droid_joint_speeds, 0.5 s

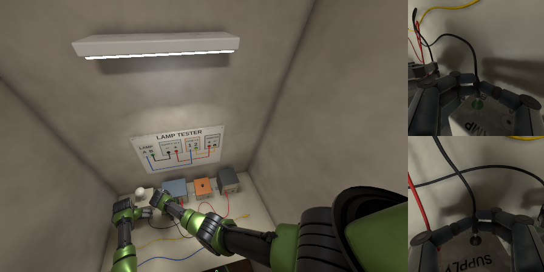R joints -45 27 48 -22 -93 -46, 461 121 893, 2 20 -98, -6 98 19, 5, tips 0 -13 127, 12 8 130, -12 9 130. L joints 15 2 82 -4 -77 -109, 462 251 896, 1 -57 -82, 12 82 -56, 4, tips 0 12 127, 12 -9 130, -12 -9 130. Torso joints 831. Base. Camera 115 -16 1843, 71 -16 -68, -22 -98 0

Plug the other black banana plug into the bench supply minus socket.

[0.03, 0.08, -0.13, -0.01, 0.06, -0.01, 1.00, 0.000, 0.000, 0.000, 0.000, 0.000, 0.000, 0.000, 0.000, 0.000, -0.01, 0.07, -0.08, 0.00, 0.02, 0.01, 1.00, 0.000, 0.000, 0.000, 0.000, 0.000, 0.000, 0.000, 0.000, 0.000, 0.000, 0.000, 0.000, 0.000]
